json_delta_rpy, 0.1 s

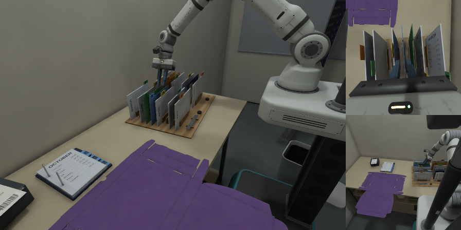R 647 169 196, -4 42 -91, 99 12 1, 17. Base. Camera 125 904 535, 45 -73 -51, -86 -51 -3

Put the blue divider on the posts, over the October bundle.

{"arm": {"position": {"x": -0.5, "y": -0.1, "z": -14.8}}}
